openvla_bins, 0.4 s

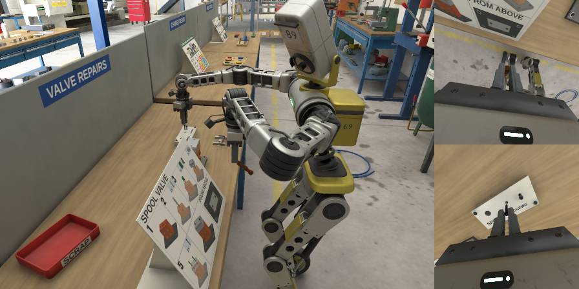R -169 -119 1564, 1 87 49, 45 -44 78, 9. L 59 45 1007, 0 88 48, 10 -48 87, 11. Base. Camera 742, -1 -88 -48

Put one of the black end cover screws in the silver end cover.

136 81 64 127 120 124 0 128 128 128 128 128 128 0 128 128 128
